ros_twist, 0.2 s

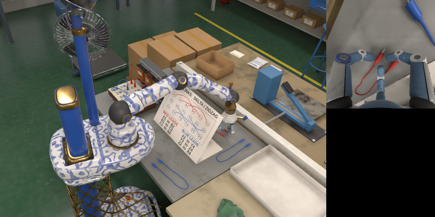R 677 37 13, 1 -1 -100, -87 -50 -1, 28, tips 0 -22 133, 19 11 133, -19 11 133. Base. Camera -105 -1148 1359, 24 72 -65, 95 -30 1

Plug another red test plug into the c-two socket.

twist: {linear: {x: 0.004, y: -0.003, z: -0.031}, angular: {x: 0.00, y: 0.00, z: 0.00}}
gripper: {position: 0.028}
thumb: {thumb_x: 0.000, thumb_y: 0.000, thumb_z: 0.000}
index: {index_x: 0.000, index_y: 0.000, index_z: 0.000}
middle: {middle_x: 0.000, middle_y: 0.000, middle_z: 0.000}
cmd_vel: {linear: {x: 0.000, y: 0.000}, angular: {z: 0.00}}
